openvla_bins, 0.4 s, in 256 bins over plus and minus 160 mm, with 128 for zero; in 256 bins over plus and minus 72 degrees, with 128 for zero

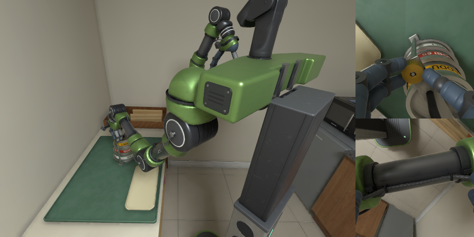R 227 -235 832, -3 88 47, -66 -37 65, 126, tips 0 -75 146, 12 74 147, -12 74 147. L -393 130 1101, -3 88 48, -77 -33 55, 18, tips 0 18 145, 12 -18 147, -12 -17 147. Base. Camera 1697, 3 -88 -48

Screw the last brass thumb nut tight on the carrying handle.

128 128 128 128 128 128 255 128 128 128 128 128 128 128 128 128 128 128 128 129 107 117 46 128 136 130 128 122 130 128 122 130 128 128 128
